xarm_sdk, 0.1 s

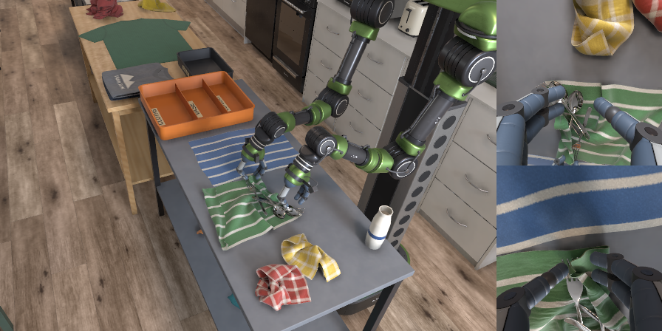R 600 -91 34, 0 0 -100, -100 8 0, 26, tips 0 -22 145, 12 21 146, -12 22 146. L 578 168 133, 0 0 -100, 99 11 0, 34, tips 0 26 146, 12 -25 147, -12 -25 147. Base. Camera 1150 924 1083, -35 -67 -65, -90 42 5
right.set_servo_cartesian([600.0, -91.4, 34.0, -179.9, 0.0, -94.6])
right.set_gripper_position(175)
right.move_thumb(0.0, -21.6, 144.7)
right.move_index(11.5, 21.2, 146.0)
right.move_middle(-11.5, 21.7, 145.8)
left.set_servo_cartesian([577.8, 168.2, 132.6, -179.9, 0.1, 96.1])
left.set_gripper_position(231)
left.move_thumb(0.0, 26.3, 145.9)
left.move_index(11.5, -25.0, 146.6)
left.move_middle(-11.5, -25.2, 147.0)
base.move(0.0, 0.0, 0.0)

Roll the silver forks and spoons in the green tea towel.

right.set_servo_cartesian([596.0, -90.2, 34.4, -179.9, 0.0, -94.6])
right.set_gripper_position(123)
right.move_thumb(0.0, -18.4, 145.0)
right.move_index(11.5, 17.3, 146.4)
right.move_middle(-11.5, 18.2, 146.2)
left.set_servo_cartesian([577.7, 168.2, 132.6, -180.0, 0.0, 96.1])
left.set_gripper_position(230)
left.move_thumb(0.0, 26.4, 145.9)
left.move_index(11.5, -25.6, 146.6)
left.move_middle(-11.5, -25.3, 146.9)
